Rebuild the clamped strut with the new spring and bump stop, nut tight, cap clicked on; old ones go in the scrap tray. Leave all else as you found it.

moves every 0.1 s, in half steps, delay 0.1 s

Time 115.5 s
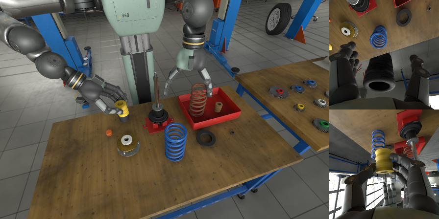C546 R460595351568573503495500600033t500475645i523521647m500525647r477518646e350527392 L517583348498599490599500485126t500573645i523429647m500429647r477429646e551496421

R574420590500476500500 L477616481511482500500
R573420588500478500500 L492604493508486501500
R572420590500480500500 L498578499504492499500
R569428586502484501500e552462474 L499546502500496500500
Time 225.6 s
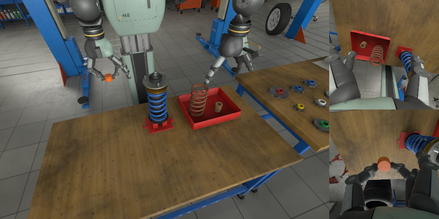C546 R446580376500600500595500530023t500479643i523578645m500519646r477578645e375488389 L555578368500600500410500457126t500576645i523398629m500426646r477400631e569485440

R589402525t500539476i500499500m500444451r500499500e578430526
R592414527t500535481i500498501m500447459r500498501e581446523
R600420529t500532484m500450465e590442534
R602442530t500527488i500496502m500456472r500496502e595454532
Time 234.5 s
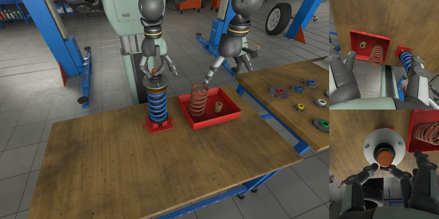C546 R491585383501600499596499529000t500482642i523580644m500495638r477583643e421484387 L554578368500600500410500457126t500576645i523398629m500426646r477400631e569485440

Rt500534476i500495502m500467464r500495502
Rt500528482m500472473r500493504
Rt500522487i500493503m500477480r500493503
Rt500516491i500493503m500484487r500493503
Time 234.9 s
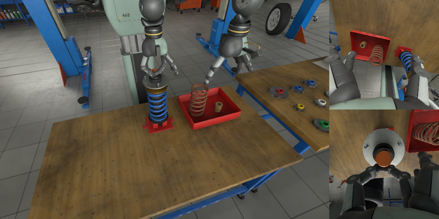C546 R491585384501600499596500529000t500484640i523580644m500494637r477581644e421484387 L554578368500600500410500457126t500576645i523398629m500426646r477400631e569485440

Rt500510495i500493503m500491494r500493503
Rt500504498i500493503m500499499r500493503
Rt500499501i500493503m500507504r500493503
Rt500493503i500493502m500515508r500494502
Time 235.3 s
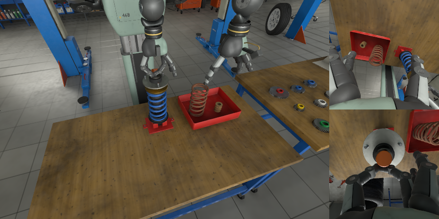C546 R491585384501600499596500529000t500482641i523571648m500495636r477572648e421484387 L554578368500600500410500457126t500576645i523398629m500426646r477400631e569485440

Ri500505498m500515509r500505498
Rt500501500i500515494m500507505r500514494
Rt500522489i500518492m500482487r500517492
Rt500538475i500511495m500465464r500510495
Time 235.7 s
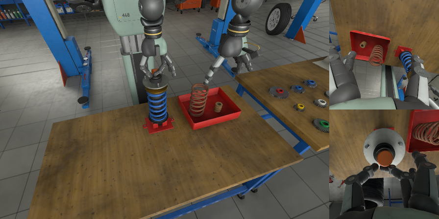C546 R491585383501600499596500529002t500478643i523574647m500497638r477575647e421484387 L554578368500600500410500457126t500576645i523398629m500426646r477400631e569485440

Rt500535475i500499500m500466462r500499500
Rt500528481i500493503m500471471r500493503
Rt500522486m500476479
Rt500517491i500493503m500482486r500493503
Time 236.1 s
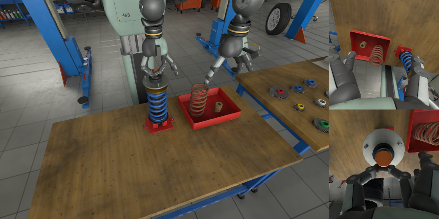C546 R491585384501600499596500529000t500484640i523579644m500495636r477579644e421484387 L554578368500600500410500457126t500576645i523398629m500426646r477400631e569485440

Rt500511494i500493503m500489492r500493503
Rt500506497i500493503m500496498r500493503
Rt500501500i500493503m500504503r500493503
Rt500495503i500493502m500512508r500493502
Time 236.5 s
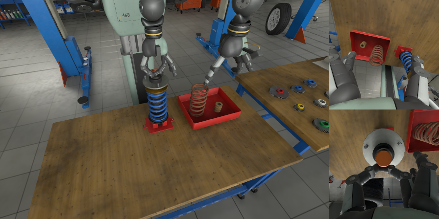C546 R491585384501600499596500529000t500483640i523572647m500495636r477572647e421484387 L554578368500600500410500457126t500576645i523398629m500426646r477400631e569485440

Rt500493503i500502499m500515509r500502499
Ri500512495r500512495
Rt500513495i500518492m500493496r500518492
Rt500532482i500514494m500472476r500514494
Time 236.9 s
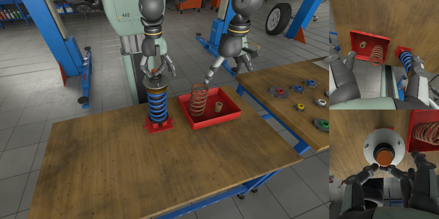C546 R491585383501600499596500529002t500477644i523575646m500497639r477575646e421484387 L554578368500600500410500457126t500576645i523398629m500426646r477400631e569485440

Rt500541471i500505498m500462457r500505498
Rt500533478i500493503m500468467r500493503
Rt500527483i500493504m500473475r500493504
Rt500521488i500493503m500479482r500493503
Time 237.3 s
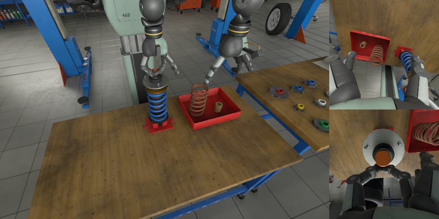C546 R491585384501600499596500529000t500484641i523582643m500494637r477582643e421484387 L554578368500600500410500457126t500576645i523398629m500426646r477400631e569485440

Rt500515492i500493503m500485489r500493503
Rt500509495i500493503m500492494r500493503
Rt500503498i500493503m500501500r500493503
Rt500498501i500493503m500508505r500493503
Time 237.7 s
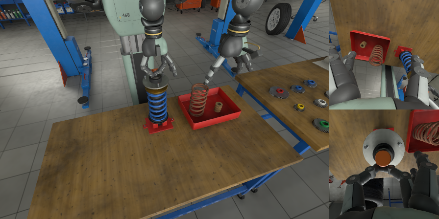C546 R491585384501600499596500529000t500483641i523572648m500495636r477572648e421484387 L554578368500600500410500457126t500576645i523398629m500426646r477400631e569485440

Rt500493503i500497501m500515509r500497501
Ri500508497r500508497
Rt500497501i500515493m500512507r500515493
Rt500519491i500517492m500486490r500517492
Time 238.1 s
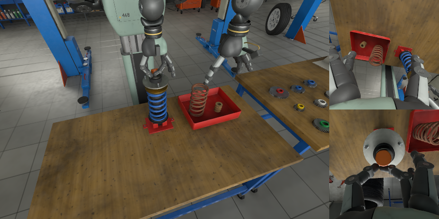C546 R491585384501600499596500529001t500478643i523570649m500497638r477570649e421484387 L554578368500600500410500457126t500576645i523398629m500426646r477400631e569485440

Rt500536478i500510495m500468469r500510495
Rt500538473i500501499m500464459r500501499
Rt500530481i500493504m500469470r500493504
Rt500524486m500475478
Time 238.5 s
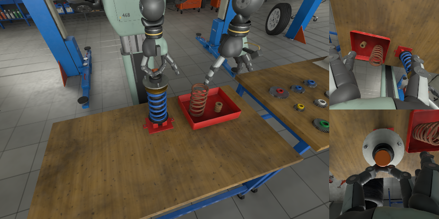C546 R491585384501600499596500529000t500485640i523583642m500495636r477583642e421484387 L554578368500600500410500457126t500576645i523398629m500426646r477400631e569485440

Rt500518490i500493503m500481485r500493503
Rt500512494i500493503m500487491r500493503
Rt500507497i500493503m500495497r500493503
Rt500501500i500493503m500502502r500493503
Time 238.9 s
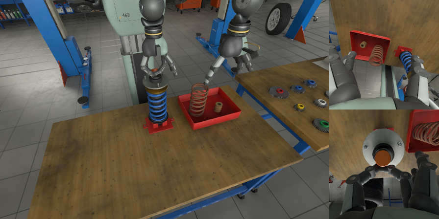C546 R491585384501600499596500529000t500484641i523574647m500495636r477574647e421484387 L554578368500600500410500457126t500576645i523398629m500426646r477400631e569485440

Rt500496502i500493502m500510507r500493502
Rt500493503i500501499m500515509r500501499
Rt500494502i500510496r500510496
Rt500509497i500517493m500497499r500517493
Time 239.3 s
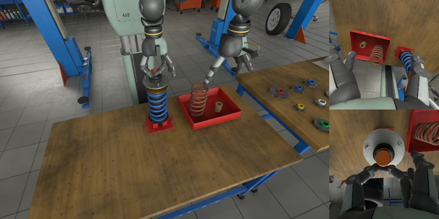C546 R491585384501600499596500529000t500479643i523570648m500497638r477570648e421484387 L554578368500600500410500457126t500576645i523398629m500426646r477400631e569485440

Rt500529485i500514493m500475480r500514493
Rt500541471i500506497m500462457r500506497
Rt500533477i500497501m500466464r500497501
Rt500527482i500493503m500471472r500493504
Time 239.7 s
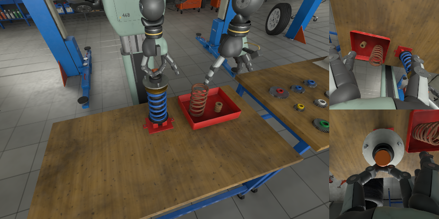C546 R492585384501600499596500529000t500485641i523584642m500495637r477584642e421484387 L554578368500600500410500457126t500576645i523398629m500426646r477400631e569485440

Rt500532478i500493503m500466465r500493503
R498502506t500528482i500498501m500470472r500498501
R499502502502500501500t500510496i500510495m500494496r500510494
R501500498504500501500t500485504i500517490m500529509r500520488
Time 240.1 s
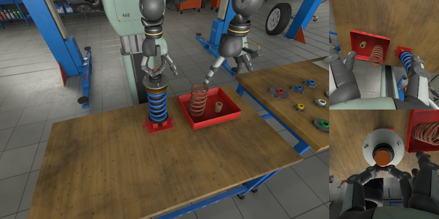C546 R491585384501600499596500529000t500485641i523578645m500495637r477578645e421484387 L554578368500600500410500457126t500576645i523398629m500426646r477400631e569485440

R499500496t500476504i500522486m500542509r500516491
R499494496t500478503r500513491
R499486497i500509493m500522502r500509493
R500480500m500508500
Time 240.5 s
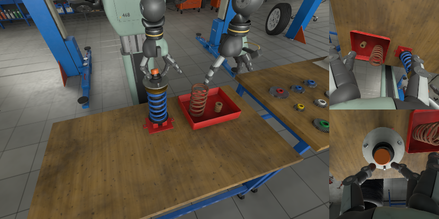C546 R492585383500600501596500529044t500468645i523599632m500529646r477597634e422484386 L554578368500600500410500457126t500576645i523398629m500426646r477400631e569485440

R497478501
R497478503
R496480505t500501500m500499500
R497482509
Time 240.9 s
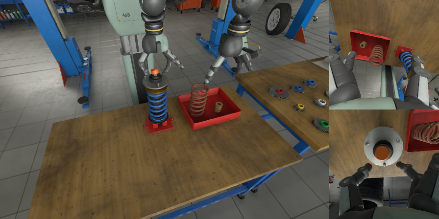C546 R492581382500600500596500529057t500462645i523602630m500537646r477602630e421482388 L554578368500600500410500457126t500576645i523398629m500426646r477400631e569485440

R496486518500498500500
R494488521
R493488521
R493490521
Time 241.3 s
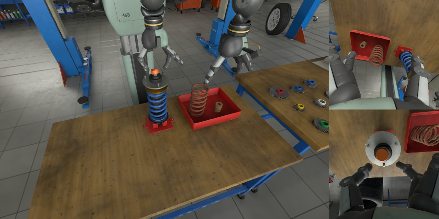C546 R491578385500600500595500530056t500462645i523602629m500536646r477602630e420481389 L554578368500600500410500457126t500576645i523398629m500426646r477400631e569485440

R493490519
R495492515500498500500
hold
hold
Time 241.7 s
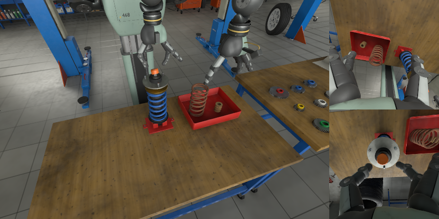C546 R490576389500600500595500531056t500462645i523602629m500536646r477602630e419479389 L554578368500600500410500457126t500576645i523398629m500426646r477400631e569485440

hold
R496502505491496497500t500503500m500497500
R495504507481492493500t500504500m500493500e497488508
R492506510476490491500t500520496i500497503m500470492r500498501e496484511
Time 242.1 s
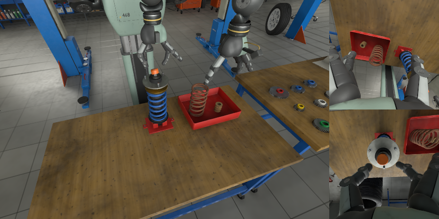C546 R490576389501600498595500532055t500463645i523602629m500535646r477602630e419479389 L554578368500600500410500457126t500576645i523398629m500426646r477400631e569485440

R492508512472488490500t500502500i500500499m500499500r500501499
R492510512470488489500t500499501m500506502r500502498
R492510510472488488500
R493508508476488489500i500502498m500505501
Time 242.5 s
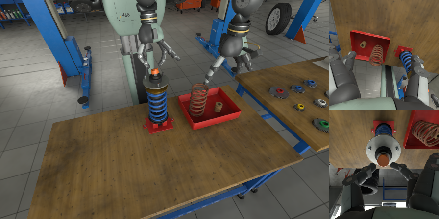C546 R489579391510596476592500540041t500469644i523599632m500528646r477600631e418475392 L554578368500600500410500457126t500576645i523398629m500426646r477400631e569485440

R494506506480490491500i500502498
R497508503487494493500
R499514497r500503497
R501516496i500502498
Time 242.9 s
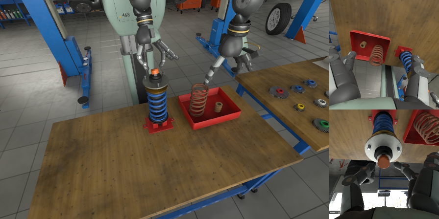C546 R489580391518592465589500546046t500468645i523597634m500531647r477600631e419475392 L554578368500600500410500457126t500576645i523398629m500426646r477400631e569485440

R501514496
R499508497
Rr500504497
hold
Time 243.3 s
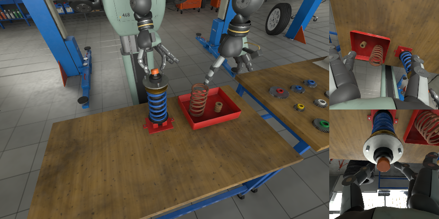C546 R489583390518592465589500546046t500468645i523596635m500531647r477600631e420477391 L554578368500600500410500457126t500576645i523398629m500426646r477400631e569485440

Rr500502498
hold
hold
Rt500504500i500507494m500496500
Rt500505500m500495500
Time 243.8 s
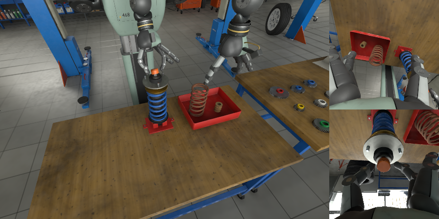C546 R489583390518592465589500546045t500468645i523596635m500531647r477603629e420477391 L554578368500600500410500457126t500576645i523398629m500426646r477400631e569485440

Rt500505500m500495500
Rt500505500m500495500
Rt500505500m500495500
Rt500505500m500495500
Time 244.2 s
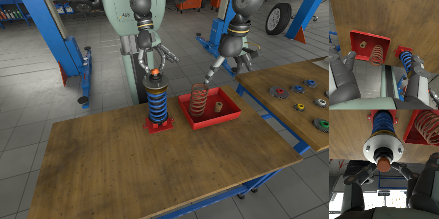C546 R489583390518592465589500546032t500474645i523601631m500524647r477603629e420477391 L554578368500600500410500457126t500576645i523398629m500426646r477400631e569485440

Rt500505500m500495500
Rt500501500m500498500
Rt500511496i500500499m500483493r500497502
R499498502t500522490i500498502m500466483r500494505
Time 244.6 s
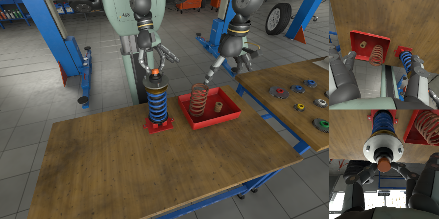C546 R489583390518592465589500546027t500477645i523600631m500521647r477602630e420477391 L554578368500600500410500457126t500576645i523398629m500426646r477400631e569485440

Rt500531485i500495504m500457474r500494505
Ri500494505r500494505
R497498503i500494505r500494505
Ri500494504m500457475r500493505
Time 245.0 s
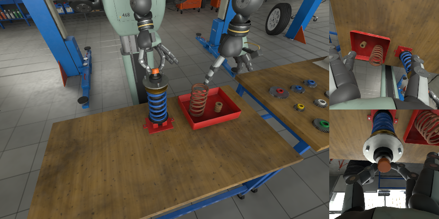C546 R489583390518592465589500546024t500479644i523594637m500520646r477595636e420477391 L554578368500600500410500457126t500576645i523398629m500426646r477400631e569485440

Rr500493504
Ri500498501r500493504
Rr500493504
Rr500493504
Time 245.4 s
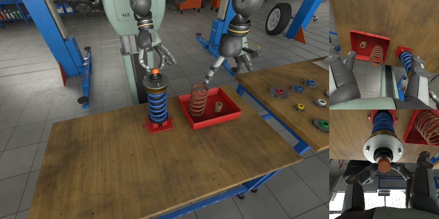C546 R489583390518592465589500546024t500479644i523585643m500520646r477586641e420477391 L554578368500600500410500457126t500576645i523398629m500426646r477400631e569485440

Rr500493504
hold
hold
hold
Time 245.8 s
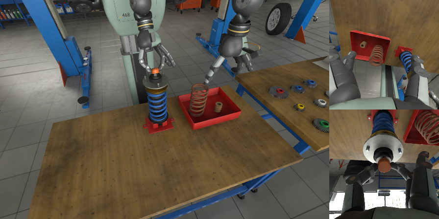C546 R489583390518592465589500546024t500479644i523584643m500520646r477579645e420477391 L554578368500600500410500457126t500576645i523398629m500426646r477400631e569485440

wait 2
R497496501
R497492501
R499488502506500502500
R501486498514500507500
R502486494523500513500e487504495
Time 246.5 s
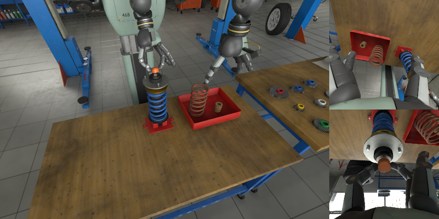C546 R490581390516593468589500546024t500479644i523584643m500520646r477579645e418477391 L554578368500600500410500457126t500576645i523398629m500426646r477400631e569485440

R502488494527500514500e494506494
R502490494527500514500e501510492
R502492494528500512500e507512492
R501494496524500511500e511512493
